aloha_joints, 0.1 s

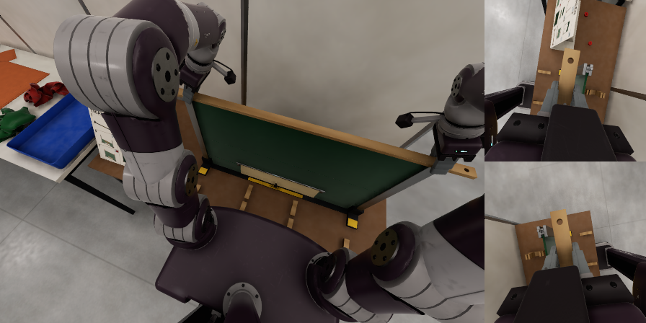R joints 11 10 -7 110 153 -65 -90, 388 -345 1282, -1 -41 -91, -100 0 1, 28. L joints 10 9 -5 109 153 -65 -89, 388 342 1282, 0 42 -91, 100 0 -1, 28. Torso joints 825. Base. Camera 4 24 1684, 47 18 -86, 35 -93 0
[0.179, 0.162, -0.093, 1.906, 2.669, -1.134, -1.554, 0.29, 0.192, 0.182, -0.127, 1.922, 2.675, -1.131, -1.567, 0.29, 0.825, 0.000, 0.000, 0.000]

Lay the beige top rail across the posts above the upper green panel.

[0.168, 0.208, -0.105, 1.835, 2.667, -1.168, -1.557, 0.00, 0.180, 0.228, -0.140, 1.850, 2.672, -1.167, -1.571, 0.00, 0.825, 0.000, 0.000, 0.000]
